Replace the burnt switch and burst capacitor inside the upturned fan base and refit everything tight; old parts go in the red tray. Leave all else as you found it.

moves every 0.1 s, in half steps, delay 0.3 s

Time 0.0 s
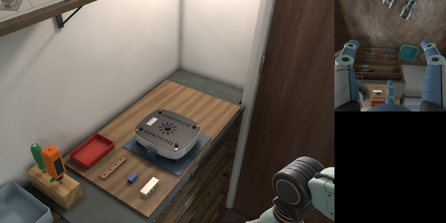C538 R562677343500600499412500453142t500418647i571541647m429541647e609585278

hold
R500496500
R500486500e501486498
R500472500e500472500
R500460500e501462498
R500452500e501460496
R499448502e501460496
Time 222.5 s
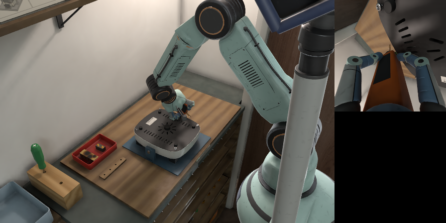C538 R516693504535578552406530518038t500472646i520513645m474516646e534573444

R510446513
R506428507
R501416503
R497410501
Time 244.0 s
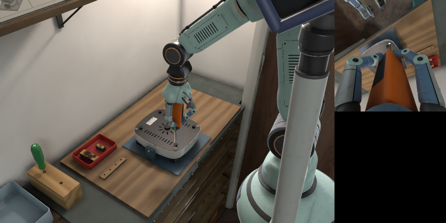C538 R508667453499600499400499509037t500474645i525504645m483523645e568551420

R500518500i453483461m537465463
hold
hold
hold
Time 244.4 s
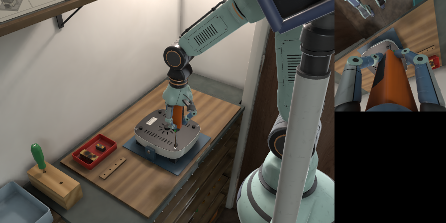C538 R508668453498600499400498509037t500474645i525504645m483523645e568551421

hold
hold
R500518500
hold
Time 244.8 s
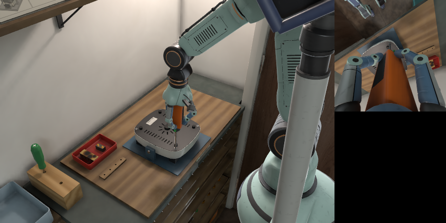C538 R508668453498600499400498509037t500474645i525504645m483523645e568551421

R500518500
hold
R500518500
hold
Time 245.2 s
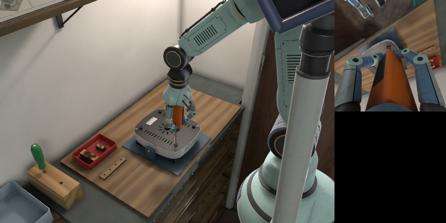C538 R508668453498600499400498509037t500474645i525504645m483523645e568551421

R500518500
hold
R500518500
hold
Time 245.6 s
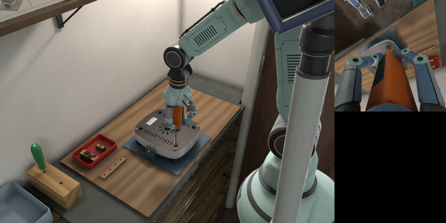C538 R508668453498600499400498509037t500474645i525504645m483523645e568551421

R500518500
hold
R500518500
hold
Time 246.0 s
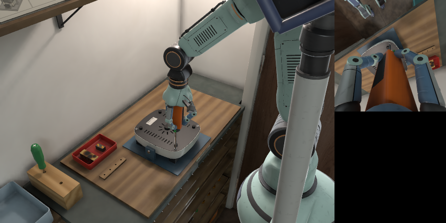C538 R508668453498600499400498509037t500474645i525504645m483523645e568551421

R500518500
hold
R500518500
hold
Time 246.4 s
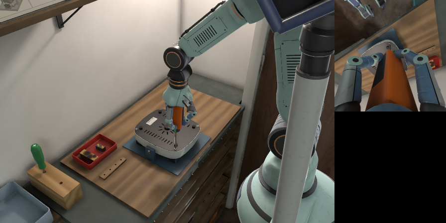C538 R508669453498600499400498509037t500474645i525504645m483523645e567551421

hold
hold
hold
hold
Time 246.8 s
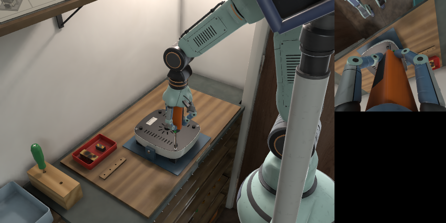C538 R508669453498600499400498508037t500474645i525503645m484523645e567551421

hold
hold
hold
hold
hold
